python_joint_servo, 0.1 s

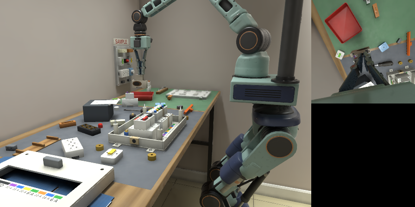R joints 23 38 18 81 -12 63 -93, 587 -109 968, 0 0 -100, -100 0 0, 7. Torso joints 339. Base. Camera 50 1057 1093, 35 -91 -23, -93 -36 -2
arm.servo_j([0.399, 0.660, 0.311, 1.418, -0.208, 1.097, -1.623])
arm.gripper.move(0.007)
torso.move(0.339)
base.move(0.000, 0.000, 0.000)

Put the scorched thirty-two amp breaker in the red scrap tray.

arm.gripper.move(0.000)
base.move(0.012, -0.033, 0.002)
